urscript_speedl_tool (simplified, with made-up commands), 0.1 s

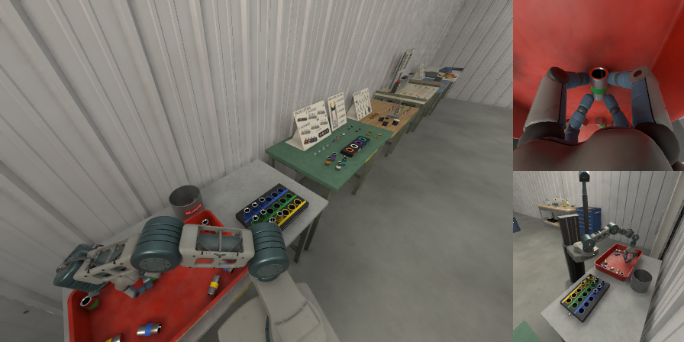R -403 727 262, 27 94 21, 8 -24 97, 38, tips 0 -30 157, 32 0 157, 0 27 155, -25 0 155. Base. Camera 1561, 0 63 78, 100 0 0

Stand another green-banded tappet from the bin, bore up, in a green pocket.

speedl(in_tool([-0.021, 0.021, -0.075, 0.00, 0.00, 0.00]), a=5)
rq_move(218)
set_thumb([0.000, 0.000, 0.000])
set_index([-0.002, -0.010, 0.005])
set_middle([0.000, -0.020, 0.003])
set_ring([0.000, 0.000, 0.000])
set_base([0.000, 0.000, 0.00])
